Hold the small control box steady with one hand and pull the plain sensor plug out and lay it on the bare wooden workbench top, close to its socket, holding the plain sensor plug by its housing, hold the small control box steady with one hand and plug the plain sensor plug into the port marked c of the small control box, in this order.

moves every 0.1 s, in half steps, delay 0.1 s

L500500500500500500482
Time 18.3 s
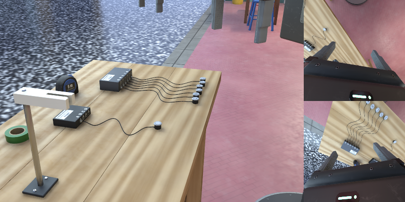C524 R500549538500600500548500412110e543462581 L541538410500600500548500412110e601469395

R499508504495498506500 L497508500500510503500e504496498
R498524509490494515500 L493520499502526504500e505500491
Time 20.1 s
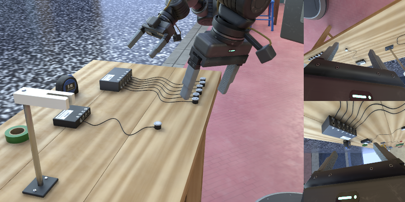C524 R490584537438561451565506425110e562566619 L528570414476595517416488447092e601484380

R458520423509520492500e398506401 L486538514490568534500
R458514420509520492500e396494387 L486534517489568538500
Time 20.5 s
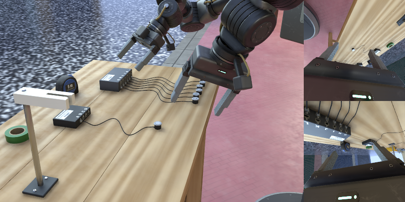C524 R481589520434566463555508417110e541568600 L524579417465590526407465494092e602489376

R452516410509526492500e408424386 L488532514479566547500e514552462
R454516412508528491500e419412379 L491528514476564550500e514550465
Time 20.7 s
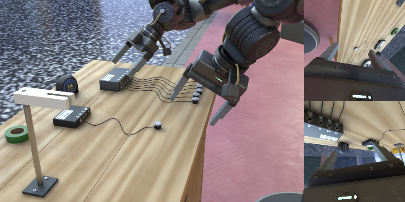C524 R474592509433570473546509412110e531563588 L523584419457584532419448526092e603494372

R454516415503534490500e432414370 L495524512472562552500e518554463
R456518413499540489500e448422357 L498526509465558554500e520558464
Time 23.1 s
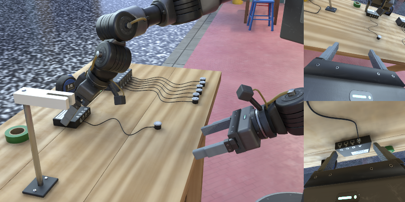C524 R445609469444581516473500404110e524540505 L527600414417549526530500595092e620533353

hold
hold
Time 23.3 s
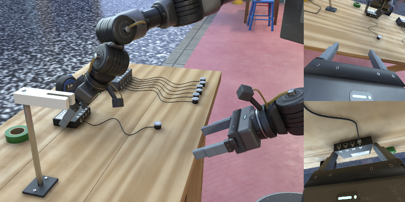C524 R444612469444581516473500404110e525541504 L527600414417549526530500595092e620533353

R500498500500500500460
R499498502500500500460
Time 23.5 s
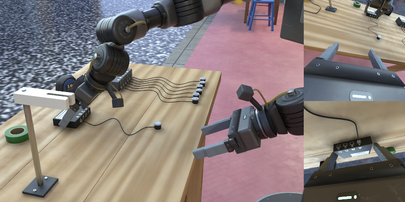C524 R444612469444581516473500404110e525541503 L527600414417549526530500595092e620533353

R500498500500500500460
R500500500500500500460
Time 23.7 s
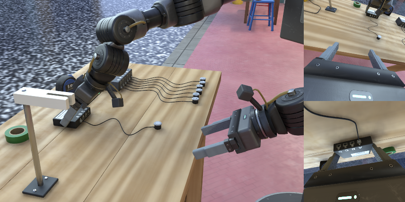C524 R444611469444581516473500404095e525541503 L527600414417549526530500595092e620533353

R500500500500500500490
R500500500500500500490
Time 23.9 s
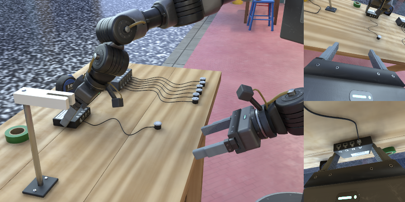C524 R444611469444581516473500404094e525541503 L527600414417549526530500595092e620533353

R502500501500500500490
hold
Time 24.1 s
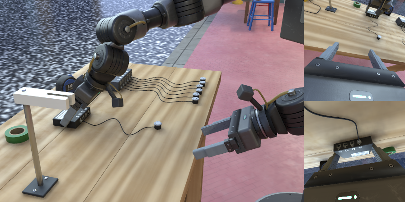C524 R444611469444581516473500404094e525541503 L527600414417549526530500595092e620533353

hold
hold
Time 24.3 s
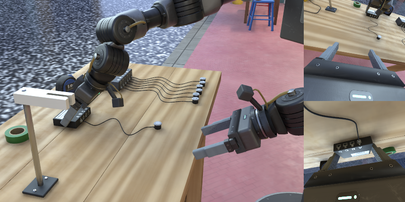C524 R444611469444581516473500404094e525541503 L527600414417549526530500595092e620533353

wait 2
R501480498
R505462494500496500500
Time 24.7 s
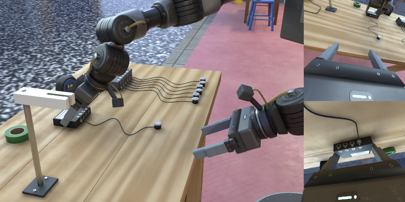C524 R444611469444581516473500404094e525541504 L527600414417549526530500595092e620533353

R524462481500486500500
R546478470500474500500
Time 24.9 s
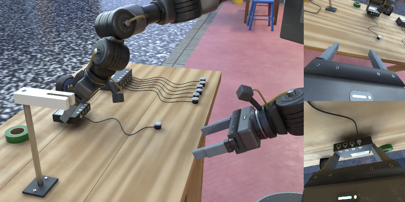C524 R445607468443581515475500403094e524539505 L527600414417549526530500595092e620533353

R558492465500468500500
R562500463500466500500
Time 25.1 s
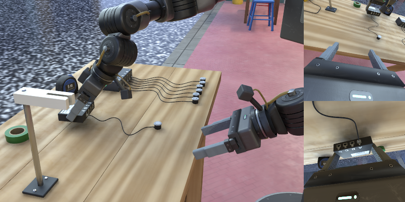C524 R448605466442581511482500402094e521539511 L527600414417549526530500595092e620533353

R562502461500464500500
R562500461500464500500e491504529
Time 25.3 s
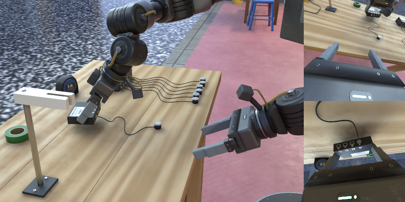C524 R454605462441581504494500400094e519541516 L527600414417549526530500595092e620533353

R561500462500466497500e492504525
R562500463500464497500e495506522
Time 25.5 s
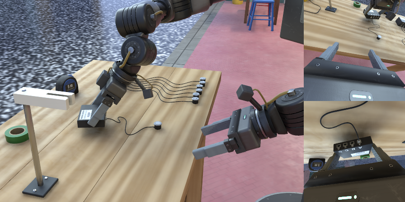C524 R462605457441580494510500400094e518542520 L527600414417549526530500595092e620533353

R562502463500464500500
R561500465500466500500
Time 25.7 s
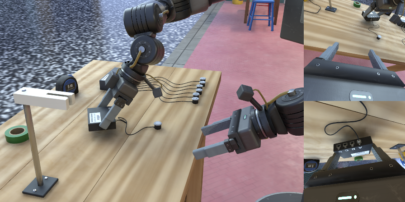C524 R468605453443581487523500403094e518543522 L527600414417549526530500595092e620533353

R561500465500466500500 L500500500
R559498464498466499500
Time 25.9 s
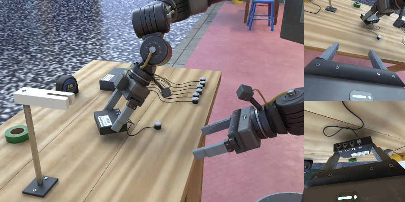C524 R475605449444581480534500406094e517544524 L527600414417549526530500595092e620533353

R558500465500464500500
R555500468500464500500
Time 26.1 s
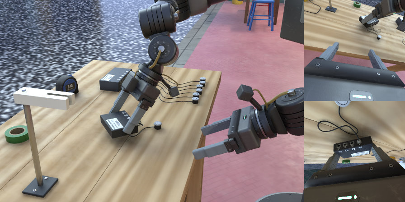C524 R481605445447581473545500411094e517544525 L527600414417549526530500595092e620533353

R554500470500466500500
R551500470500466500500e499498504
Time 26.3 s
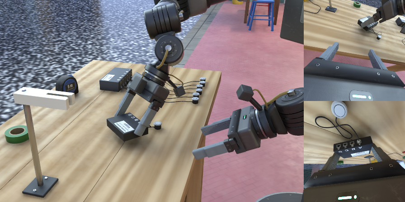C524 R486605442451581467556500417094e517545526 L527600414417549526530500595092e620533353

R548498467500464500500
R544498469498464499500
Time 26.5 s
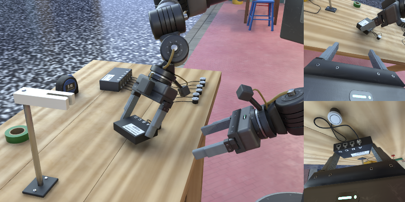C524 R491605439455581461566501425094e517545527 L527600414417549526530500595092e620533353

R542500472500466497500
R540500474500466500500
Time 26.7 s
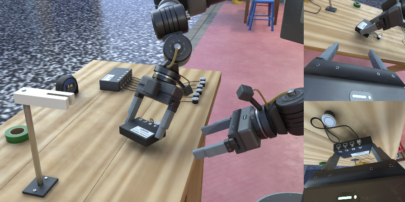C524 R496605435461581456575500434094e517545528 L527600414417549526530500595092e620533353

R536498473500466500500
R533500473500466500500 L499500502
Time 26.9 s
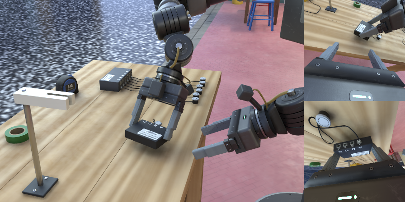C524 R500605432467581452583500444094e517546528 L527600414417549526530500595092e620533353

R527498471498466499500 L489508504
R521502468498466499500 L481520507
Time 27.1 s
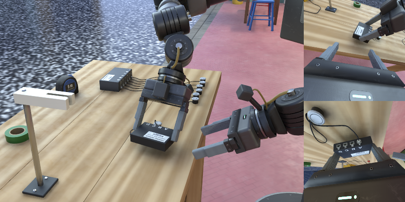C524 R503605429473581448589500454094e517546527 L527600414417548526530500595092e620533353

R511514462500474500500 L474528509
R501526459500482500500 L469530508
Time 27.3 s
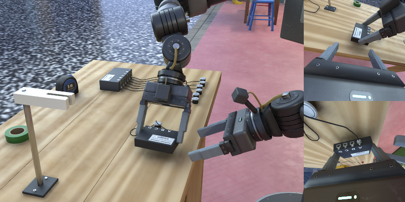C524 R505606426480581445594500465094e517546527 L524603415417549526530500595092e618534354

R498530472e509508476 L471526507
R497524487 L478520508
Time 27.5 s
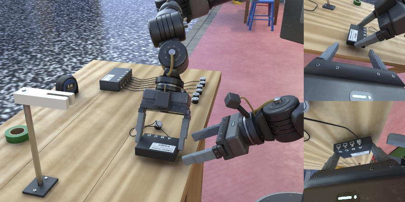C524 R505609422483581444595500470094e518547523 L521606416417549526530500595092e615537356

R500514500 L488512505
hold
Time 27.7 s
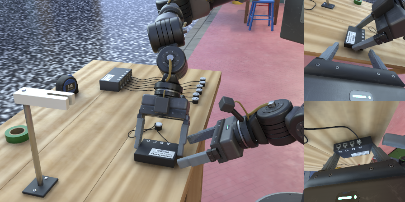C524 R504611421483581444595500470094e519547522 L519608417417549527530500595092e613539358

hold
R500502500500500500500
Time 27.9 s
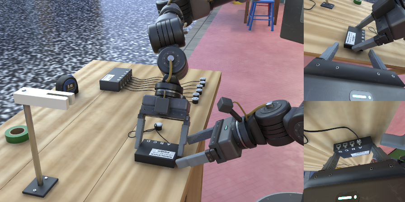C524 R504611421482581444595500470094e519548522 L519608417417549526530500595092e613539358

hold
R500502500500500500516
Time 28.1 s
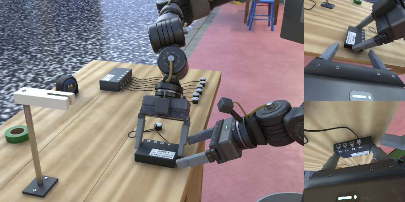C524 R505611421482581444595500470094e519548522 L519608417417549526530500595092e613539358

hold
hold
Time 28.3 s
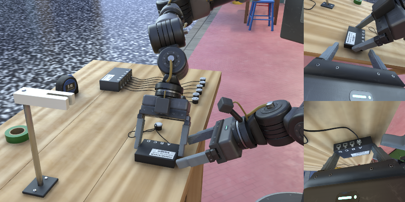C524 R505612421482581444595500470104e519548522 L519608417417549526530500595092e613539358

hold
hold
hold
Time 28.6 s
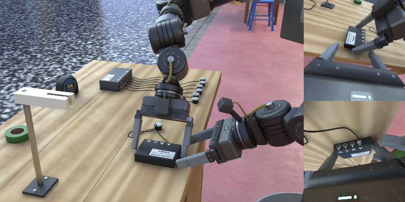C524 R504612421482581444595500470110e519548522 L519608417417549526530500595092e613539358

R500488500
R502470501501500498500
R503462503504500498460
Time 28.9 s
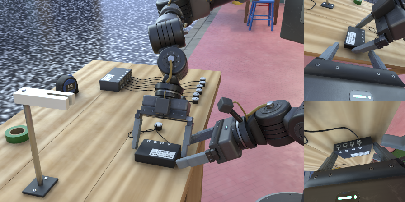C524 R505611421482581444595500470110e519548522 L519608417417549526530500595092e613539358

R506472505511502496460
R508486506517502496460
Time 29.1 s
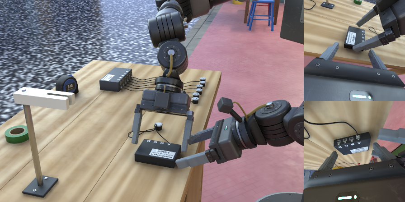C524 R505607421483582445595500470110e518545521 L519608417417549526530500595092e613539358

R508492506517500496460
R508496506517500496460 L496504502500500500492
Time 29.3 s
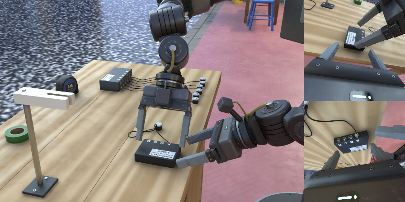C524 R506605422484585449595500469087e519542518 L519608417417549526530500595092e613539358

R508496506517500496460 L488508505
R508498509518500494460 L481512507
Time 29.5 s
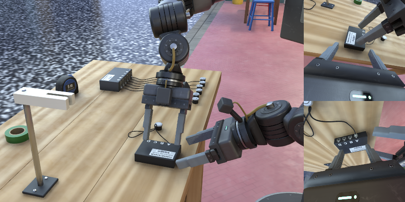C524 R506605423485588454595500469059e519540515 L518608417417549526530500595091e613539359

R509500511518500494469 L479516506
R508500512518500494500 L486512504500502500460
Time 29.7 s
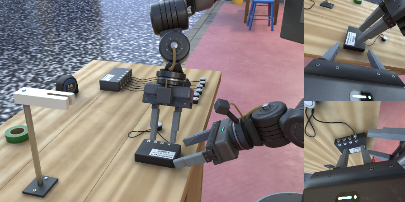C524 R507605424487591460595500469030e520538512 L516610417417549526530500595084e611540360

R510500516521500494500 L493506502500500500460
R511502517521500494500e515472460 L499500502500500500460
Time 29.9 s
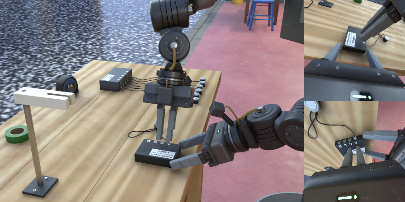C524 R508605425489593466595500469013e521536508 L515611418417549527531500595070e610542361

R513506519521500494500e515468463 L502500501500500500490
R512508523521500494500e514468465 L500500500500500500490
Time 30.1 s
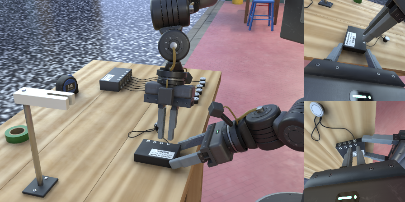C524 R509605426491596473595500470013e523533505 L514611418417549527531500595069e610542361

R512506523522500492500e519470461 L500500500500500500490
R510506522522500492500e523472460
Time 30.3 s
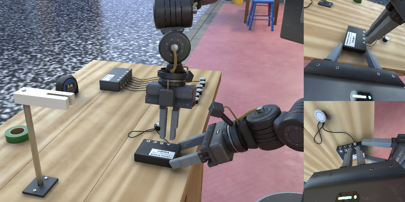C524 R511606429494598480595500470013e524530501 L515611418417549527531500595069e610542361

R512506520522500492500e529474459
R510506522521500494500e528480463
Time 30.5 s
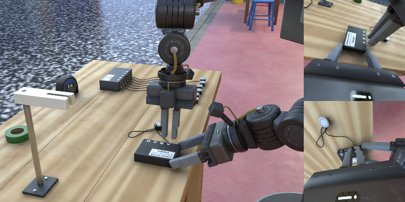C524 R512607431496599487595499469013e527527497 L514611418417549527531500595069e610542361

R509504518517500496500e521488466
R505504512513500497500e516492477
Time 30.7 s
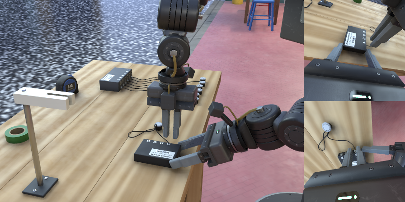C524 R513607433499600495595499469013e529525493 L515611418417549527531500595069e610542361

Re510496488 Le500498500
hold
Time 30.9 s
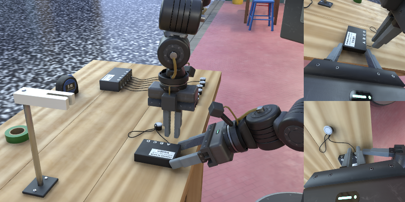C524 R513608434500600499595500469013e531524491 L514611418417549527531500595069e610542361

R500498500
hold
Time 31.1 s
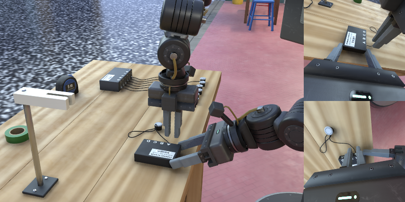C524 R513607434500600500595500469013e531524490 L514611418417549527531500595069e610541361

R500500500
R498508493
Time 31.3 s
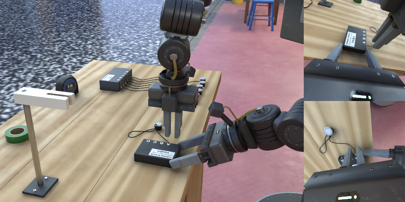C524 R514608435500600500595500469013e531524490 L514611418417549527531500595069e610542361

R496518486
R497522485e521506478
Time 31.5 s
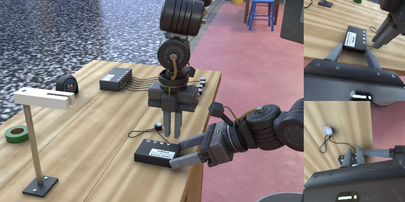C524 R513608434500600500595500469013e532524489 L514611418417549527531500595069e610542361

R496520486e520502480
R496512489
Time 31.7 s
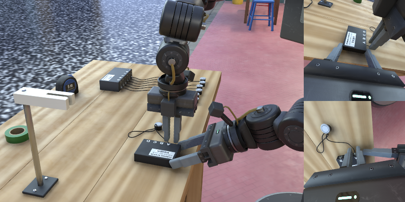C524 R513611433500600500595500469013e534526487 L514611418417549527531500595069e610541361

R496504492
R498502496
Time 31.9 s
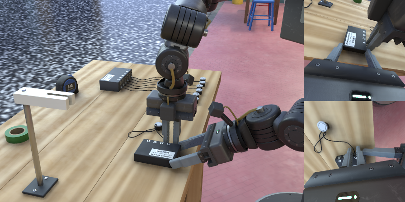C524 R513612431500600500595500469013e536526485 L515611418417549527531500595069e610542361

hold
hold
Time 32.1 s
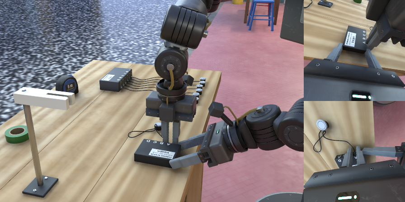C524 R512612431500600500595500469013e536526484 L515611418417549527531500595069e610542361

R500498500500500500487
hold
hold
